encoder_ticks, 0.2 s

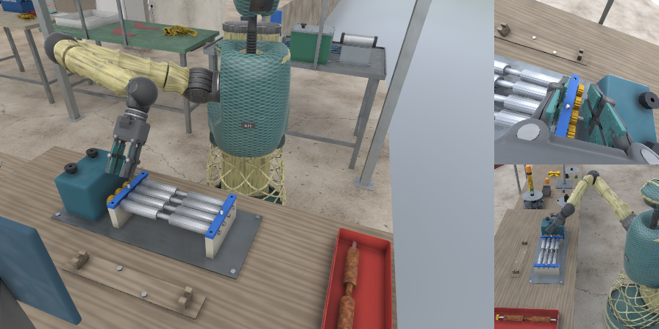R joints 145 66 49 129 -108 -76 -101, 675 -360 160, 61 -21 -76, -31 -95 1, 34. Torso joints 453. Base. Camera 1387 -12 703, -81 1 -58, -1 100 4
3694,2794,2603,3514,823,1182,902,34,453,0,0,2048

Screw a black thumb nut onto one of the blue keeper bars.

3733,2801,2622,3437,967,1138,765,41,453,0,0,2048
